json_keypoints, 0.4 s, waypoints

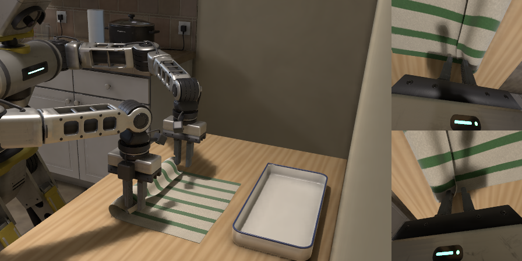R 482 -216 46, 0 0 -100, 98 -18 0, 22. L 529 35 45, -1 0 -100, -98 19 1, 22. Base. Camera 790 -996 541, -20 91 -35, 97 23 4
{"right": {"points": [482.4, -216.2, 165.6, 461.3, -212.3, 45.6, 503.0, -219.9, 45.5]}, "left": {"points": [530.7, 34.9, 164.8, 508.7, 39.0, 45.0, 550.2, 31.1, 44.6]}, "base": [0.0, 0.0, 0.000]}

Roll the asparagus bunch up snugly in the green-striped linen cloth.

{"right": {"points": [491.5, -215.5, 196.1, 474.9, -210.7, 75.5, 516.1, -220.8, 76.9]}, "left": {"points": [547.1, 42.1, 197.9, 524.9, 41.8, 78.1, 566.5, 34.0, 77.9]}, "base": [-0.1, 0.0, 0.000]}
